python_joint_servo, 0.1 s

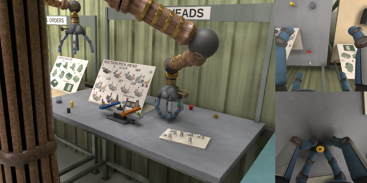R joints 57 65 -114 99 60 -73 -74, 600 -270 20, 0 0 -100, -58 81 0, 36, tips 0 -28 179, 28 0 179, 0 28 179, -28 0 179. L joints 79 96 -100 115 91 -78 -7, 566 470 319, 0 0 -100, -73 68 0, 195, tips 0 110 179, 110 0 179, 0 -109 179, -110 0 179. Torso joints 531. Base. Camera -524 -940 507, 76 60 -26, 63 -78 3
right.servo_j([0.997, 1.137, -1.987, 1.731, 1.052, -1.268, -1.284])
right.gripper.move(0.036)
right.move_thumb(0.000, -0.028, 0.179)
right.move_index(0.028, 0.000, 0.179)
right.move_middle(0.000, 0.028, 0.179)
right.move_ring(-0.028, 0.000, 0.179)
left.servo_j([1.375, 1.669, -1.748, 2.005, 1.583, -1.366, -0.128])
left.gripper.move(0.195)
left.move_thumb(0.000, 0.110, 0.179)
left.move_index(0.110, 0.000, 0.179)
left.move_middle(0.000, -0.109, 0.179)
left.move_ring(-0.110, 0.000, 0.179)
torso.move(0.531)
base.move(0.000, 0.000, 0.000)

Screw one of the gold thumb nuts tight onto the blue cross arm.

right.gripper.move(0.025)
right.move_thumb(0.000, -0.022, 0.179)
right.move_index(0.023, 0.000, 0.179)
right.move_middle(0.000, 0.022, 0.179)
right.move_ring(-0.023, 0.000, 0.179)
left.move_middle(0.000, -0.110, 0.179)
